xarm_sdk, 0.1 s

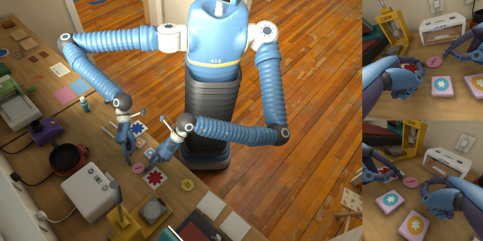R 576 -405 7, 25 40 -88, 89 -46 4, 0, tips 35 90 107, 30 119 142, 6 30 68, -9 29 62. L 615 -312 7, -12 -46 -88, -95 32 -4, 0, tips 34 -90 106, 30 -119 142, 6 -31 68, -9 -29 62. Camera 1165 -194 1008, -61 0 -80, 1 100 -1
right.set_servo_cartesian([575.8, -405.1, 6.7, 177.4, -28.0, 63.9])
right.set_gripper_position(0)
right.move_thumb(34.6, 89.8, 107.0)
right.move_index(29.6, 118.6, 141.8)
right.move_middle(5.9, 30.3, 67.5)
right.move_ring(-8.6, 28.5, 61.6)
left.set_servo_cartesian([615.4, -311.7, 6.9, -177.4, -28.0, -109.8])
left.set_gripper_position(0)
left.move_thumb(34.4, -89.8, 106.4)
left.move_index(29.7, -118.6, 141.8)
left.move_middle(5.7, -31.0, 67.6)
left.move_ring(-8.7, -28.5, 61.6)

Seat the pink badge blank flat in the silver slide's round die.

right.set_servo_cartesian([575.9, -404.0, 0.8, 177.3, -28.0, 64.0])
right.move_thumb(34.6, 89.7, 106.9)
right.move_middle(5.9, 30.3, 67.4)
right.move_ring(-9.0, 28.6, 61.4)
left.set_servo_cartesian([615.4, -312.6, -0.1, -177.3, -28.1, -109.8])
left.move_thumb(34.3, -89.8, 106.3)
left.move_index(29.8, -118.4, 141.8)
left.move_middle(5.6, -31.0, 67.5)
left.move_ring(-9.0, -28.6, 61.4)
